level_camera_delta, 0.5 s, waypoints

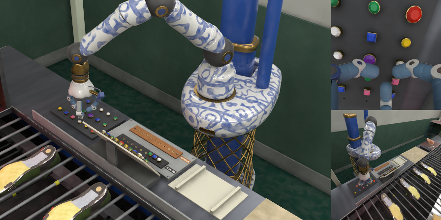R -280 1037 1453, -2 100 3, -90 0 -44, 22, tips 0 -19 132, 16 10 132, -16 10 133. Base. Camera 1068, 1 57 82, 100 -2 0

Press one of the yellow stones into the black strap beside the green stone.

R401502560500500502500t500501500i500500500m500500500 B500500500
